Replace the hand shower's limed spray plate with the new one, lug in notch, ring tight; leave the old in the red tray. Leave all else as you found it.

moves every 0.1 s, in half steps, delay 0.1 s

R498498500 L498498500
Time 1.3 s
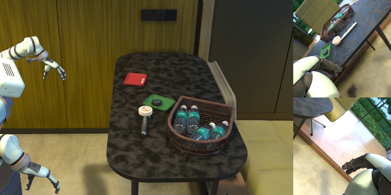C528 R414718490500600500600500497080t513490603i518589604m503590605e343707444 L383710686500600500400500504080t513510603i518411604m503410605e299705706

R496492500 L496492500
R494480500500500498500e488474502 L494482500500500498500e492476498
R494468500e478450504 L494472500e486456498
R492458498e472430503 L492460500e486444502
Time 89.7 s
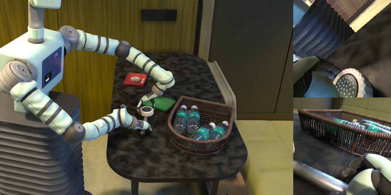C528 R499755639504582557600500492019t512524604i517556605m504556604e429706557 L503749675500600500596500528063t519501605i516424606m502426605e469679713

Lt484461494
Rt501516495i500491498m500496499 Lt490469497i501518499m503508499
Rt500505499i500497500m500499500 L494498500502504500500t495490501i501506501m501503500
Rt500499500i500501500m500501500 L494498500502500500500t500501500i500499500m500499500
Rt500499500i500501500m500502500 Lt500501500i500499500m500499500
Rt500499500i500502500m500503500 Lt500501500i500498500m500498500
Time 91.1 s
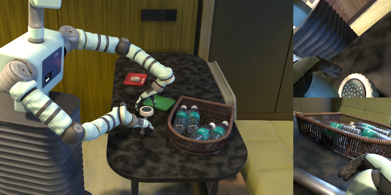C528 R499749635504582557600500492043t512512604i518567605m503569605e429704553 L502742675500600500596500528080t513509603i517413605m503413606e469675716

R473434468t500492500i500509500m500507500e495478450 L486446520t500501500i501499500m500498500
R463428467t500486500i500514500m500513500e493478448 L479446534
R457428471t501483500i500517500m500516500e491478450 L473450542t500501500
R456434475t501485499i500511500m500515500e491478458 L471460541i500499500
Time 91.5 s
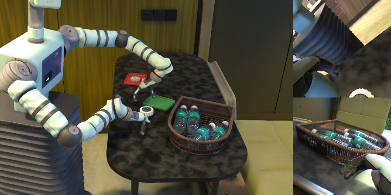C528 R492735627504582557600500492063t512501605i518578606m504577605e428700541 L499731681500600500596499528080t513510603i518412604m503411606e467668723

R466450481i500508499e495480470 L477470532
R478468488t500496499 L486480520
R490484494 L492490510
R496494498
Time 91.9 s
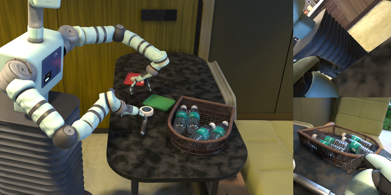C528 R486726624504582557600500492080t513490603i518587605m504589605e426696534 L495726687500600500596500528080t513510603i518412605m503411606e462663731

hold
hold
hold
hold
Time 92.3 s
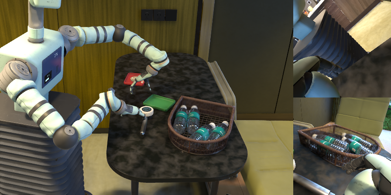C528 R486726624504582557600500492080t513489603i518587605m504589605e426696534 L495726687500600500596500528080t513510603i518412605m503411606e462662731

hold
L498496498
hold
hold
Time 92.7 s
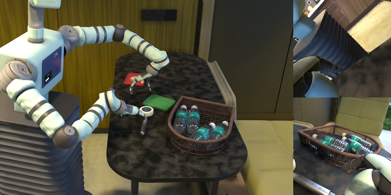C528 R486726624504582557600500493080t513489603i518587605m504589605e426696534 L495726687500600500596500528080t513510603i518412605m503411606e462662731

hold
hold
hold
hold
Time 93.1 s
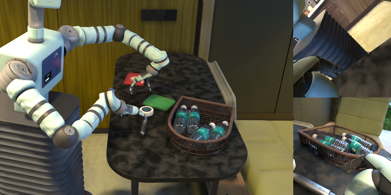C528 R486726624504582557600500493080t513489603i518587605m504589605e426696534 L495726687500600500596500528080t513510603i518412605m503411606e462662731

done
